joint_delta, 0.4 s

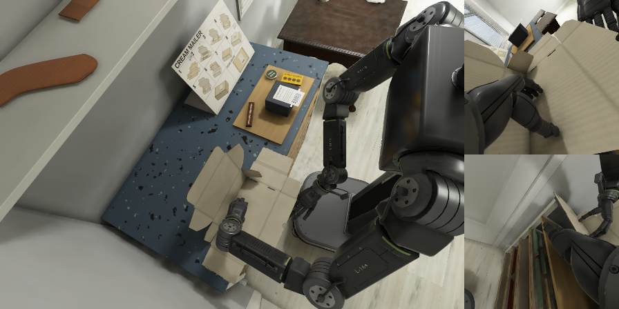R joints 30 6 -112 85 -20 -47 76, 225 152 736, 9 12 -99, 58 80 15, 25, tips 46 87 63, 23 120 82, 3 129 86, -15 122 82, -33 104 71. L joints 17 40 -27 76 82 -70 -89, 452 265 814, 7 -1 -100, -4 100 -1, 70, tips 12 2 104, 18 -80 105, 3 -81 105, -10 -81 102, -23 -81 89. Torso joints 833. Base. Camera 313 391 1759, 25 -34 -91, -94 -31 -14

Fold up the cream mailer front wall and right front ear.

R669512521674810384355499t500500500i501501500m500499499r500500500l500499501 L504493495480497501486499t499499501i500502500m500498500r500500500l499499499 B500500500
